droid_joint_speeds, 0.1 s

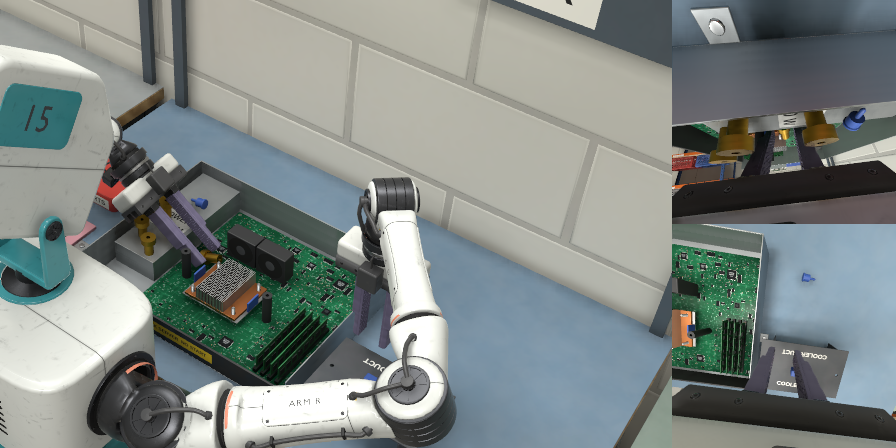R joints 123 59 -106 103 -70 99 -138, 428 -306 100, 0 0 -100, 3 -100 0, 34. L joints 105 52 -112 109 -47 38 128, 459 54 26, 9 -76 -64, 99 11 0, 34. Torso joints 218. Base. Camera -529 -819 1265, 64 40 -66, 58 -81 7

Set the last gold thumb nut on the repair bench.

[0.00, 0.00, 0.00, 0.00, 0.00, 0.00, 0.00, 0.73, -0.03, -0.01, -0.01, 0.00, -0.01, -0.03, -0.02, 0.73, 0.000, 0.000, 0.000, 0.00]
